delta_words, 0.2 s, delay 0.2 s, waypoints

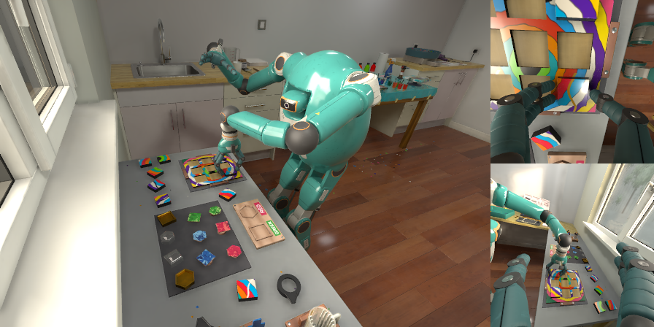R -102 229 1107, 18 13 -98, -92 -33 -21, 126, tips 0 -75 146, 12 74 147, -12 74 147. L -33 572 838, 0 100 1, 92 -1 39, 51, tips 0 35 145, 12 -33 146, -12 -33 146. Base. Camera 598, 3 54 84, 100 -6 0

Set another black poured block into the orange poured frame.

R right 0 L right 3 up 40 near 32 ccw 8 tipleft 7 open 5t500502500i500498500m500497500
